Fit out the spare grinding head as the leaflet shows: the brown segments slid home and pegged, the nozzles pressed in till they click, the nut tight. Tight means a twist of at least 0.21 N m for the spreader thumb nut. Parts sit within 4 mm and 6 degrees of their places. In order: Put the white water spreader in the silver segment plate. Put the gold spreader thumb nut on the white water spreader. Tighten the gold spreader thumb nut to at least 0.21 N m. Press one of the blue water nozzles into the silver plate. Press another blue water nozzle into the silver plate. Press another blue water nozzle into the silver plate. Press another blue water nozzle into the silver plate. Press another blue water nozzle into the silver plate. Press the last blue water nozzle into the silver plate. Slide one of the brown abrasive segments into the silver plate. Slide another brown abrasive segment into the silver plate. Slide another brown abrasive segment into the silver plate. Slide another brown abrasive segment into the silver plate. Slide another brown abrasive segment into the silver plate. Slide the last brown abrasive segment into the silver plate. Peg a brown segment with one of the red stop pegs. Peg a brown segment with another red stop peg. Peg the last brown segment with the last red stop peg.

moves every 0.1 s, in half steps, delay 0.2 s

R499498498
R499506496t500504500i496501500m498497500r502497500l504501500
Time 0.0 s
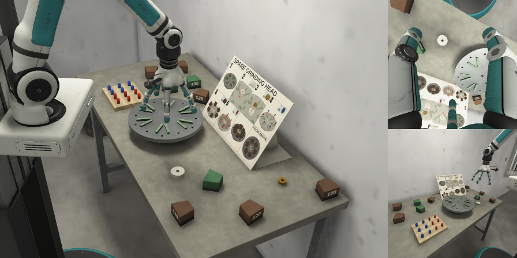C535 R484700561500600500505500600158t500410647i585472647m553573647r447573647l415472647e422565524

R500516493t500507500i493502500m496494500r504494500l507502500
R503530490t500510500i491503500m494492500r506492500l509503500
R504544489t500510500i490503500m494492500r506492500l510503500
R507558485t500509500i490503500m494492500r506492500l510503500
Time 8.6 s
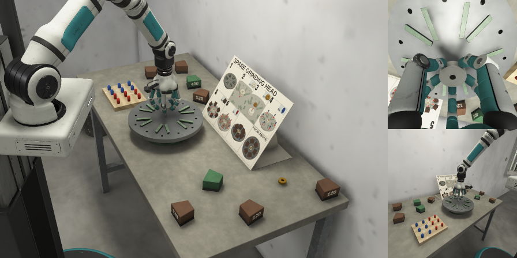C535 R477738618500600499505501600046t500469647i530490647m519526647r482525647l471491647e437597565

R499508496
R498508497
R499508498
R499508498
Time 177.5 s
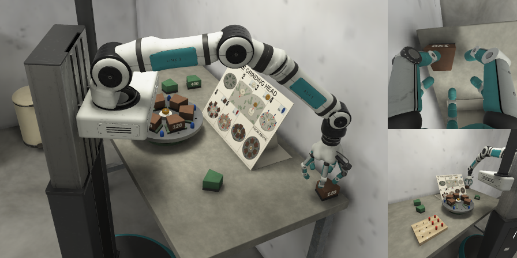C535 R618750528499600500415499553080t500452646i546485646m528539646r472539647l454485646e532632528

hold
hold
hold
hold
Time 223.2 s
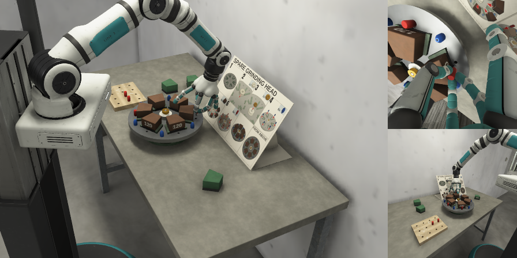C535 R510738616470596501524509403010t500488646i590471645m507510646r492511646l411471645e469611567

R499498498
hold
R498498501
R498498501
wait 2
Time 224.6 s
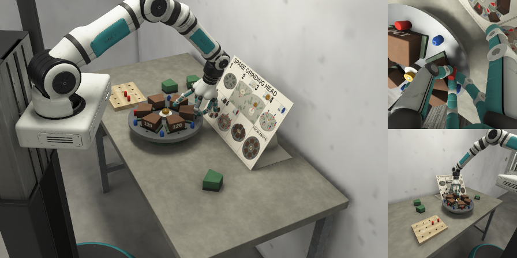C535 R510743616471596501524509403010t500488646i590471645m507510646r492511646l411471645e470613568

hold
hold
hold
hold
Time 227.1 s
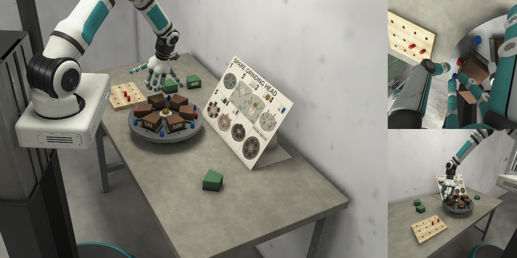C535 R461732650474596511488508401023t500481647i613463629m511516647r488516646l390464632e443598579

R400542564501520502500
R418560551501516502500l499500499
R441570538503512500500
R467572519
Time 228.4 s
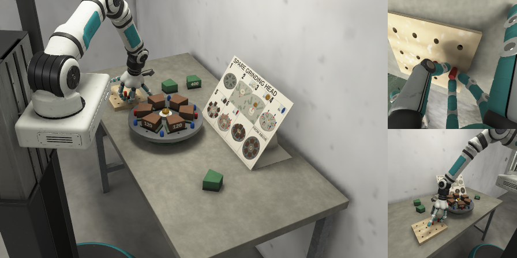C535 R433759669476596517469509405023t500481647i613463629m511516647r488516646l388464630e430619596

Rt500504500m498497500r502498500
R502498499t500505500m497496500r503497500
Rt500505500m497496500r503497500
Rt500505500m497495500r503496500
R499496498t500505500m497495500r502496500
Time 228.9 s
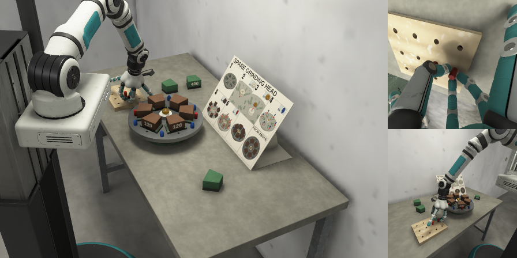C535 R433759669476596517469509405016t500485647i613463629m509513647r490514646l387463629e430619596

R499488498m498498500r502496500
R500468497t500502499m498498499r500499500
R501444494t500505497i498501502m497495497r502497498l501500501
R508416484500502500500t500508495i495502505m495493495r504494496l504501504
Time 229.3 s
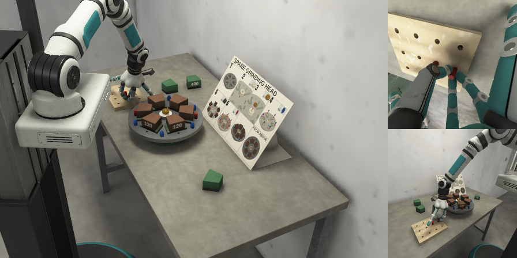C535 R433756669476596517469509405012t500487648i613463629m508511648r491512648l387463629e430617596

R517396473500504500500t500510494i494502505m494492494r505493495l507503507
R535396449500508500500i494502505m494492495l507503506
R553410426497512500500i494502505l508503506
R568436407497516500500i494502505r505493496l506502505
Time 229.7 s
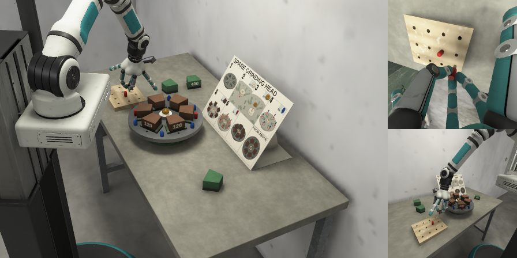C535 R436739665477596518467510406010t500488647i608465633m507510647r492511647l391465633e429605590

R574462398497518500500i494502504
R576478391498518501500i494502504
R578486390498518501500i494502504l501500500
R578488390499518498500i493502504l501500500
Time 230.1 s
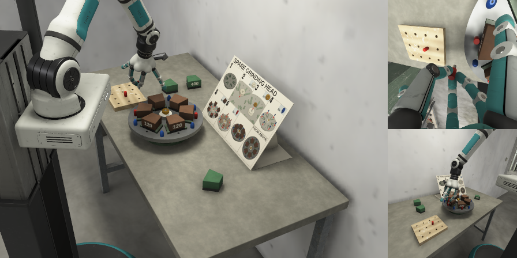C535 R451727645480596520455509411010t500488646i601467639m507510647r492511647l400468640e434589576

R578488390499520498500
R578490390499520498500l504501502
R578490390500518500500i496501502l506502503
R578494393498518501500
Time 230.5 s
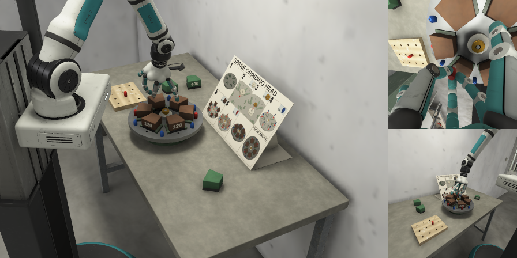C535 R470724619483596524441509420010t500488646i594469643m507510647r492511647l402468640e443580559

R576500394497518500500i496501502l505502503
R569514402499516498500i497501501l505502502
R558530417500514500500
R537550445500510500500
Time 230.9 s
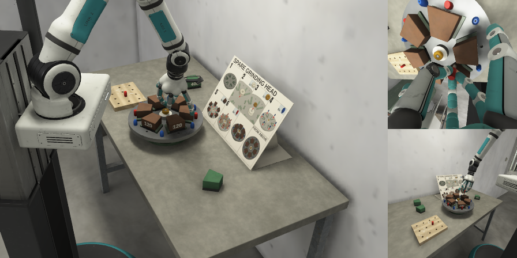C535 R485724599485596525432509427010t500488646i590470645m507510647r492511647l407470644e449578550

R517558473
R503552490
R500538497
R499518498
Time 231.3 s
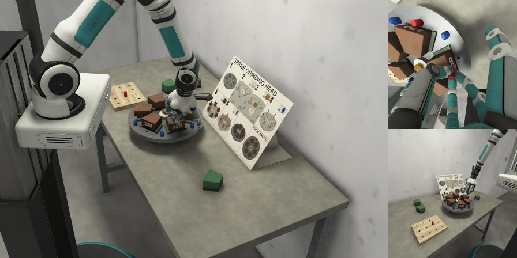C535 R492736589486595526428509431010t500488646i589471645m507510647r492511647l411471645e460585548

hold
R496498498
hold
R499500498
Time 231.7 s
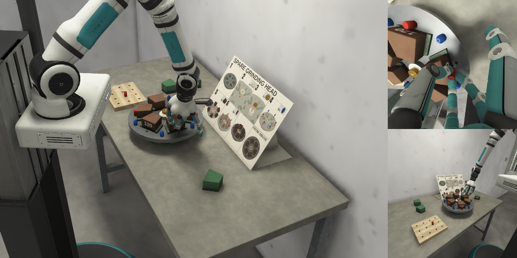C535 R492738589487596526428509431010t500488646i589471645m507510647r492511647l411471645e461587549

R498508497
R496516498498500501500
R496514498
R497508500
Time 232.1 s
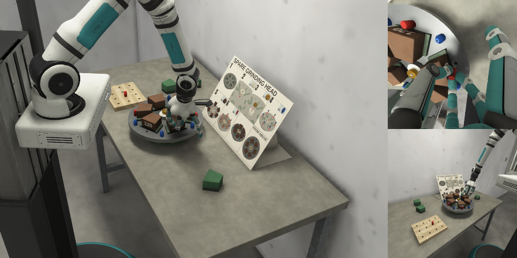C535 R492740589487596526428509431010t500488646i589471645m507510647r492511647l411471645e462588549

R499506498t500508496m494492495r506493495
R499506498
R499506498
R497506500
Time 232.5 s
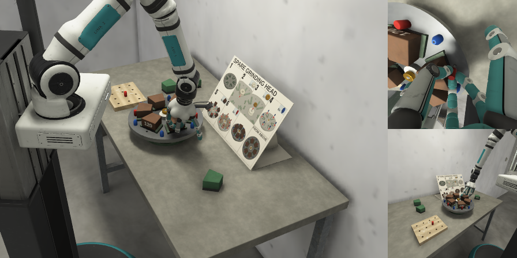C535 R492743589486596525428508431010t500488647i589471645m507510647r492511647l411471645e463590551

hold
hold
hold
R499504498t500504498m497496498r503496498
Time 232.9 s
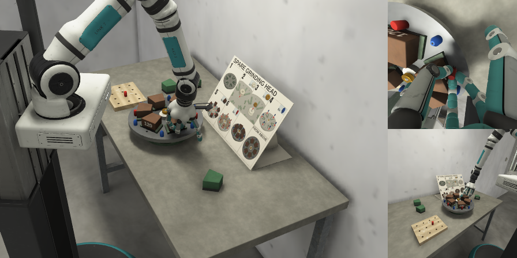C535 R492744589486596525428508431010t500488647i589471645m508510647r492511646l411471645e464591551

R499510498t500499500m499500500r500499500
R498508497m500501500r500501500
R498502497m500501500r499501500
R498498497t500500499m501501499
R499492496t500499500i502500499m501501500r499501500l498499499
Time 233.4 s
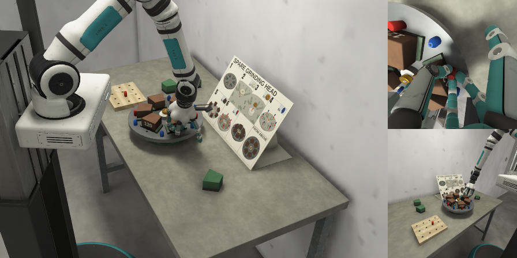C535 R492745589486596526428508431012t500486647i589471645m508511648r492512647l411471645e465592552

R499472496t500495499i504499498m504505499r497504499l496499498
R498450497t500493500i514496492r496505500l486495493
R497440500t500495500i516495491r497504500l484495491
R497438500t500498500i513496492r498501500l487496491
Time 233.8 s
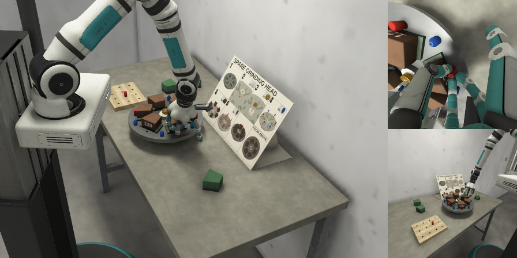C535 R492743589486596526428508431015t500485647i590471644m509512647r491514647l410471644e464590551

R499448498i511496492m500501500r500499500l492497493
R499460498i508497493l492497493
R499478498
hold
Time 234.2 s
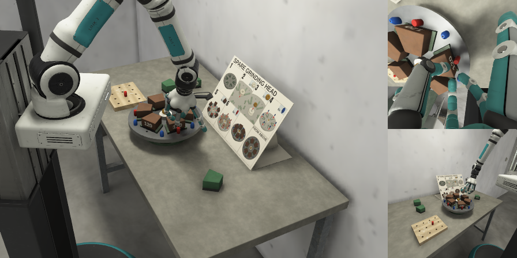C535 R492731589487596526428508431025t500480647i606466635m512516647r488517646l394466635e457582547

hold
Ri501500499
Rl499500499 B496502500
B489506500
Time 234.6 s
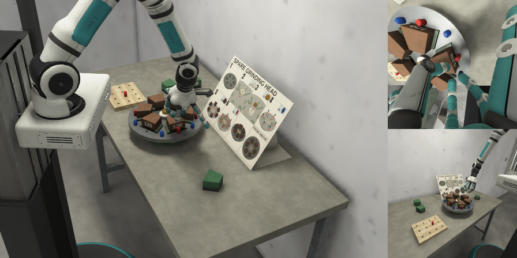C535 R492728589486596525428508431024t500480647i612463630m512516647r488516647l388464630e456581546

B482511500
B475515500
B468519500
B462522500
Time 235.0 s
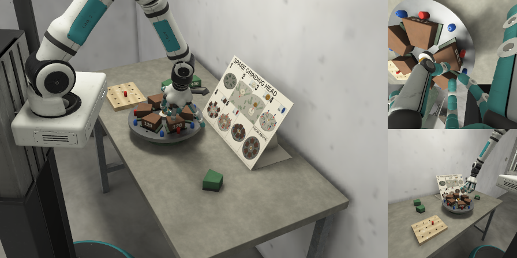C535 R487728592486596526428508431024t500480647i613463629m512516647r488516647l387464629e451581548

B458525500
B454527500
B452528500
B450529499
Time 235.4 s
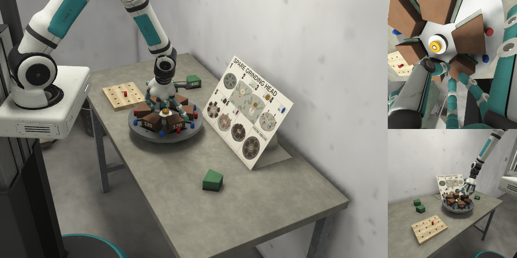C535 R470728603486596526428508431024t500480647i613463629m512516647r488516647l387464629e436580558

B450530499
B450529500
B452528500
B456526500
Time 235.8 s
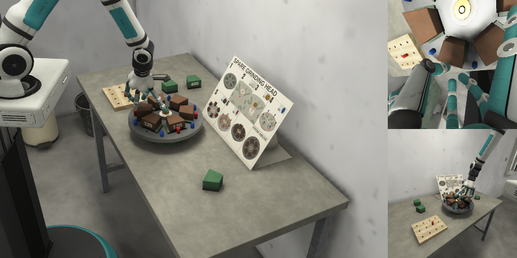C535 R449728617486596526428508431024t500480647i613463629m512516647r488516647l387464629e416581572

B461524500
B466520500
B471517500
B478513500
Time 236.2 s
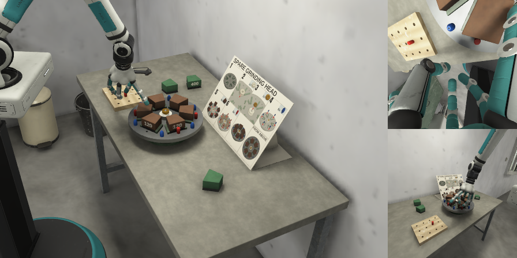C535 R431728628486596525428508431024t500480647i613463629m512516647r488516647l387464629e397581584

B485509500
hold
hold
hold
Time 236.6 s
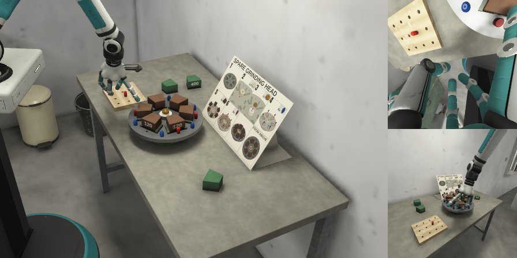C535 R422728634487596525428508431024t500480647i613463629m512516647r488516647l387464629e387581591

hold
hold
hold
hold
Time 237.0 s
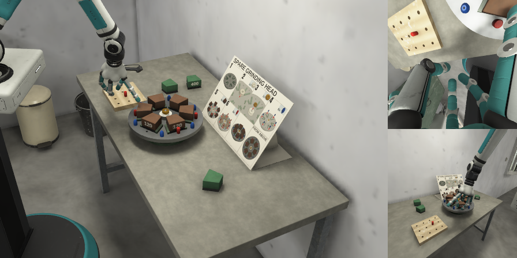C535 R423728634486596526428508431024t500480647i613463629m512516647r488516647l387464629e387581591

hold
R489500516
R480504537500498500500
R475518561
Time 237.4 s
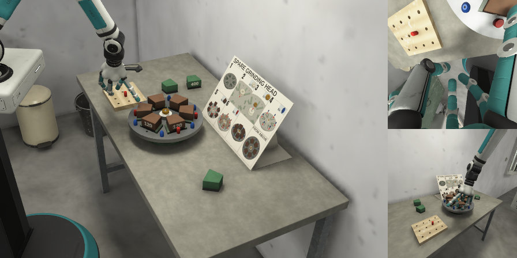C535 R423728634486596526428508431024t500480647i613463629m512516647r488516647l387464629e387581591

R475534578502496499500
R483546592502496499500
R495552598502496499500
R510554597502496499500
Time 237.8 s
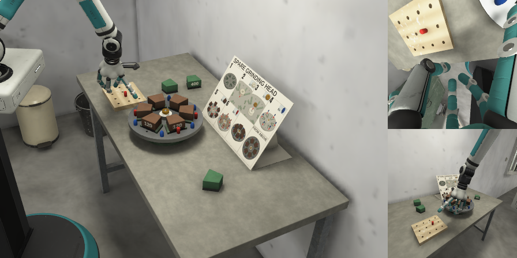C535 R418734649486596525430508429024t500480647i613463629m512516647r488516647l387464629e387585599

R522554591502496499500
R531550579
R535546564503498500500
R529542543
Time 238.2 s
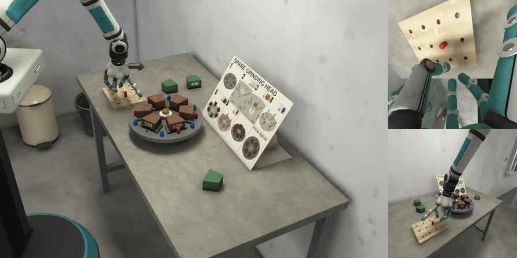C535 R422746670485596524432508427024t500480647i613463629m512516647r488516647l387464629e390599613

R520540527502498499500
R510534513
R502526503
R499512498
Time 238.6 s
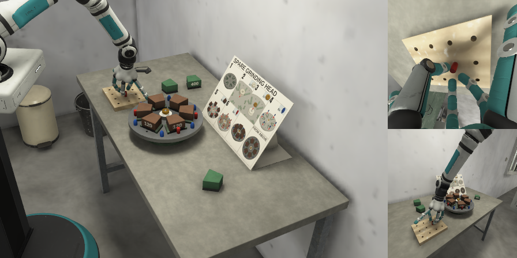C535 R427756679485596525433508426024t500480647i613463629m512516647r488516647l387464629e394612619

hold
hold
R499498498
hold
Rt500503500m498497500r502497500
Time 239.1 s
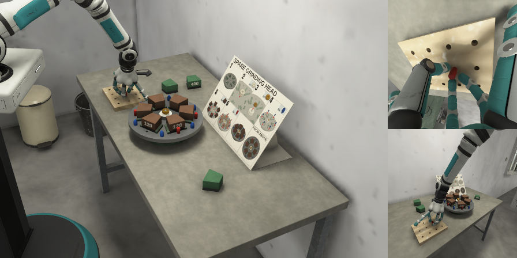C535 R428759679485596525433509426024t500480647i613463629m512516647r488516647l387464629e395616620

Rt500505500m497496500r503496500
Rt500505500m497496500r503496500
Rt500505500m497495500r503496500
Rt500505500m497495500r503496500
Rt500502500m499499500r501499500
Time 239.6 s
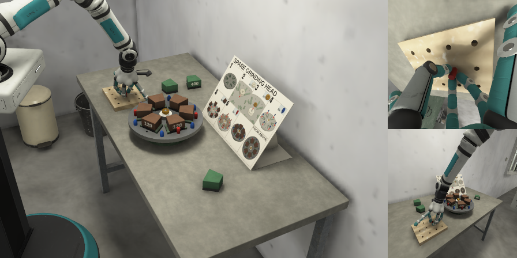C535 R428759679485596525433509426015t500485647i613463629m509513647r491512647l387464629e395616620

Rt500503498i499500501m498497498r502497498l502500502
Rt500506495i494502505m496495495r504495495l506502505
Rt500508495m495494495r505494495
Ri494502505r504495496l506502505
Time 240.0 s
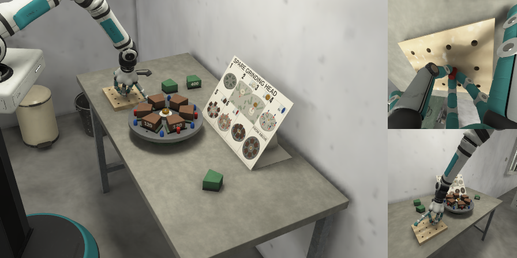C535 R428759679485596525433509426011t500487647i612463629m508511647r492511647l387464629e395616620

R498496497t500508496i494502505m496494496r504494497l506502505
R498494497t500505498i494502505m497496498r503496498l506502505
R499480498i494502504l506502504
R499458498i494502504l506502504
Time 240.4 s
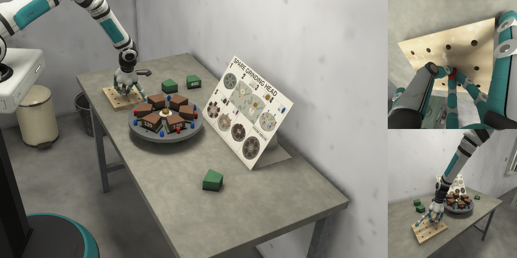C535 R428759679485596525433509426010t500487646i605466636m508511646r492510646l395466636e395616620

R500432493500502500500i494502504l507502504
R504406482500506500500i493502504l507502504
R513396460499514498500
R521402435497524500500t500506497i496501502m497495497l505502503
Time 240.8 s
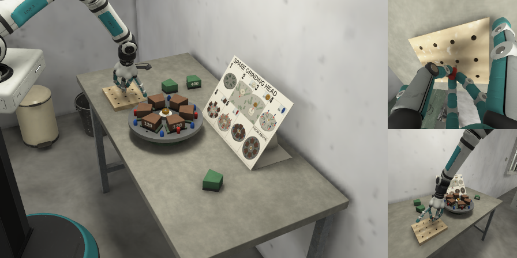C535 R428748678485596525432509427010t500487646i598468641m508511647r492511646l403469641e393609618

R528422410496532501500t500507496i496502502m496494496r504495497l505501502
R535448392494538499500t500508496i496502502l504501502
R539470381494542499500r504494496
R541484380497544500500m496494496
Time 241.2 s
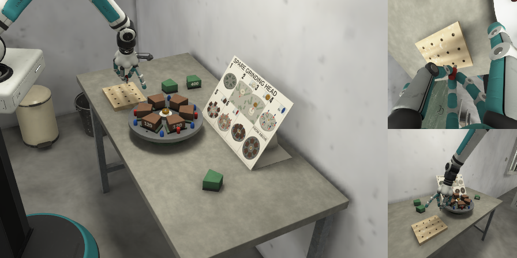C535 R433729663491596526419508442010t500487646i592470644m508511646r492511646l409470644e389592606

R541490377497544500500
R540492376497544500500t500508495
R541492377499544498500
R541492377500544497500
